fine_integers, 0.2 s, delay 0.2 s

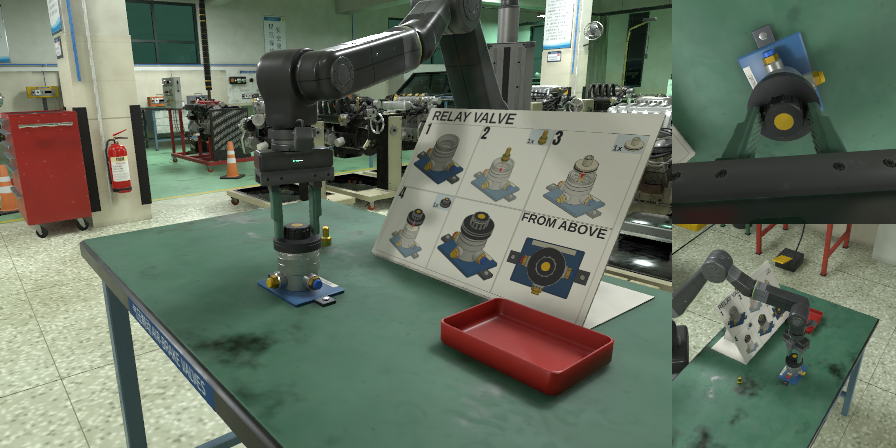R 630 -305 902, 0 0 -100, 59 -81 0, 46. Camera 1350 -21 1111, -92 -28 -26, -29 96 -3
63032,-30510,90180,-29833,-9800,29,4570

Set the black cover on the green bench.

62945,-30496,90174,-31348,2286,53,4517
